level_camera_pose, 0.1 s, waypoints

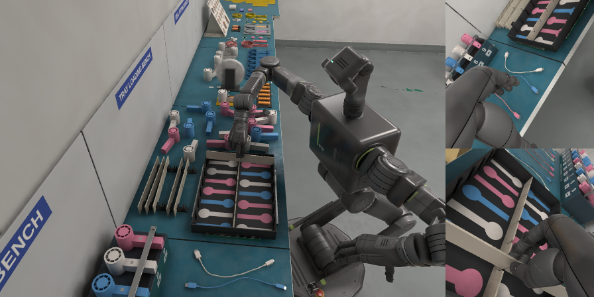R 75 869 1009, -6 99 -8, -14 -9 -99, 0, tips 14 41 124, 24 53 125, 7 54 125, -10 43 56, -22 42 51. L 348 706 405, 0 100 0, 82 0 -57, 96, tips 15 12 123, 21 -106 124, 4 -106 125, -13 -107 122, -28 -104 102. Base. Camera 1736, 0 64 77, 100 0 0
R519717502494599492486491401000t500500500i500500500m500500500r500500500l500500500 L587676351500600500582500443096t500500500i500500500m500500500r500500500l500500500 B500500500

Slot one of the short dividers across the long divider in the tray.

R518719502499600491485491402001t503525489i497487495m499490494 L587676351500600500583500444096
